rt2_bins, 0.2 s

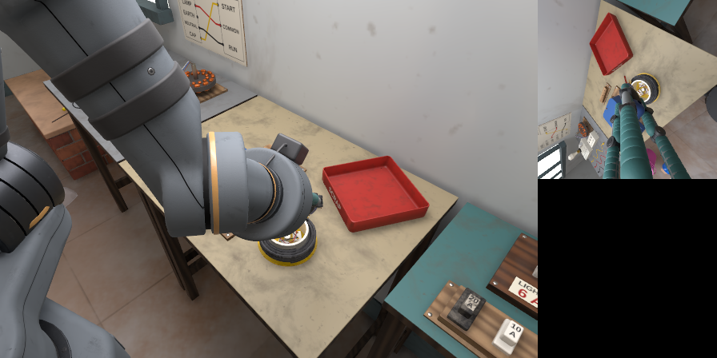R 446 -167 205, 67 -3 -74, -51 -75 -43, 36. Base. Camera 106 -282 594, 65 33 -68, 42 -91 -4

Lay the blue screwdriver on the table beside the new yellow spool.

0 115 115 103 164 95 92 255 128 128 128
